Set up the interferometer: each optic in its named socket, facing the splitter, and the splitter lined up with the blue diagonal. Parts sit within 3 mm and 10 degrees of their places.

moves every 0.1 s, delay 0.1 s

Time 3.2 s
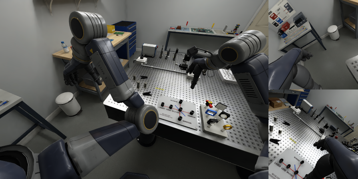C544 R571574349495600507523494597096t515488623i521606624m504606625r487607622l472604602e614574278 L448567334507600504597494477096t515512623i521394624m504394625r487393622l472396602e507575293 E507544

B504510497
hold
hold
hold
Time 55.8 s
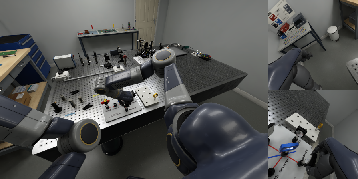C542 R487626356502600502592498539021t515521624i515570625m506545563r490543556l478542550e532548343 L390567270502600507587495550096t515512623i521394624m504394625r487393622l472396602e459576281 E464542

Re497500500
hold
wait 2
R500500499t501509499i501492499
Rt499500500i500499500
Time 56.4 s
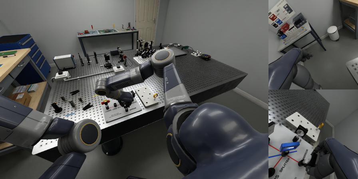C542 R487628356502600502592498539021t515521624i515570625m506545563r490543556l478542550e531547343 L390568270502600507587495550096t515512623i521394624m504394625r487393622l472396602e459576281 E464542

Rt500498500i500501500
Rt500497500i500502500
Rt500497500i500503500
Rt500493500i500508500m500499503r500499502l500499501
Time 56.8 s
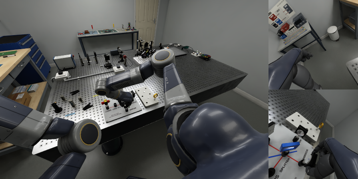C542 R487628357502600502592498539025t515519624i515573625m506545563r490543556l478542550e531548343 L390568270502600507587495550096t515512623i521394624m504394625r487393622l472396602e459576281 E464542

Rt500493500i500509500m500499506r500500504l501498505
Rr500499504l500499504
R500499498m500500506r500498506l501498504
Rm500500506r500498505l500499504e501506501
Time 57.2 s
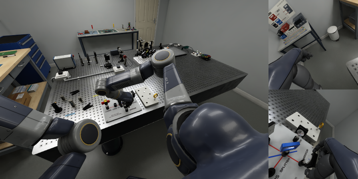C542 R487628356502600502592498539035t515512624i515581625m506543568r490542559l478540554e531548343 L390568270502600507587495550096t515512623i521394624m504394625r487393622l472396602e459576281 E464542

Ri500501500r500499504l501499504e503513502
Rm500500503l500500503e506520503
R500495499t500497500i500504500r500500502
R500487498i500503500l500500501e498488498
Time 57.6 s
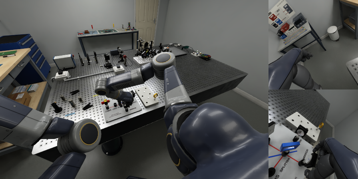C542 R487628356502600502592498539037t515511624i515583625m506543574r490541565l479539558e533552344 L390567270502600507587495550096t515512623i521394624m504394625r487393622l472396602e459576281 E464542

R502478498e499476496
R504471500
R512472504500499500500
R523477509
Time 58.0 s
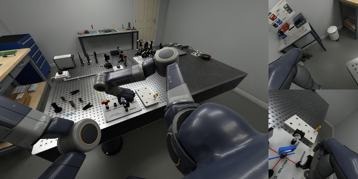C542 R488618357502600502592498539041t515508624i515585625m506543574r490540566l478539559e537543343 L390567270502600507587495550096t515512623i521394624m504394625r487393622l472396602e460576281 E464542

R534484513499497500500e538500497
R543490518499495501500e549517497
R549496521500495501500e555519492
R552500522500495500500e552512486
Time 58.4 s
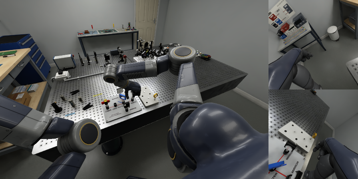C542 R501612363501600501590499543041t515508624i515585625m506543574r490540566l478539559e551545341 L390568270502600507587494550096t515512623i521394624m504394625r487393622l472396602e460576281 E464542

R552503522500494500500e546505482
R551504522500494500500e544498478
R549506521500495500500e536491477
R547508520500496500500e531494478
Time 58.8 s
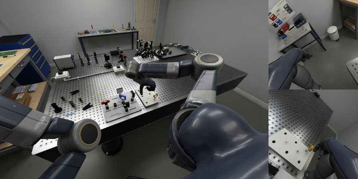C542 R524613373500600500586500551041t515508624i515585625m506543574r490540566l478539559e572548333 L390567270502600507587495550096t515512623i521394624m504394625r487393622l472396602e459576281 E464542

R537510515500497500500e522499484
R523512509
R511508504
R504503500
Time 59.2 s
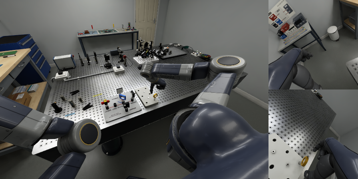C542 R540619380500600499584501555041t515508624i515585625m506543574r490540566l478539559e582547326 L390568270502600507587495550096t515512623i521394624m504394625r487393622l472396602e459576281 E464542

hold
R499499498
hold
hold
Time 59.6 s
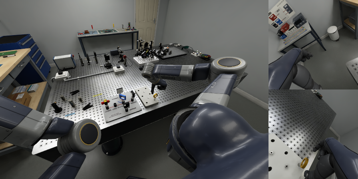C542 R541619380500600500584500555041t515508624i515585625m506543574r490540566l478539559e583547326 L390568270502600507587495550096t515512623i521394624m504394625r487393622l472396602e459576281 E464542

hold
R500499499
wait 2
R499500499t500502500i500499500
R499505499t500506500i500495500
R499512499
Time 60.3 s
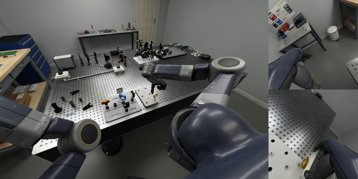C542 R541620381500600500584500554040t515509624i515585625m506543574r490540566l478539559e583548326 L390568270502600507587495550096t515512623i521394624m504394625r487393622l472396602e459576281 E464542

R500520498i500495500
R500524498t500503500i500495500
R500520499t500503500i500495500e497510504
R500513499t500503500i500495500e497505503
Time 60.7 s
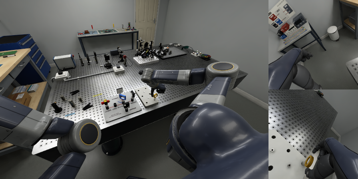C542 R541629381500600500584500554031t515515624i515578625m506543574r490540566l478539559e582553327 L390568270502600507587495550096t515512623i521394624m504394625r487393622l472396602e459576281 E464542

R500506498t500504500i500495500
Rt500504500i500495500
Rt500504500i500495500
Rt500504500i500495500
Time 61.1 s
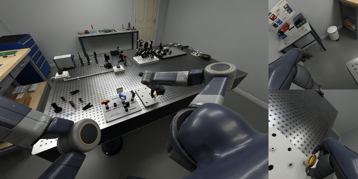C542 R541631381500600500584500554024t515519624i515572625m506543574r490540566l478539559e582554328 L390567270502600507587495550096t515512623i521394624m504394625r487393622l472396602e459576281 E464542

Rt500504500i500495500
Rt500499500i500499500
Rt501506499i501493498m500500499r500500499
Rt501513498i502487497m500500497r500500497l501500498
Rt501518496i502483495
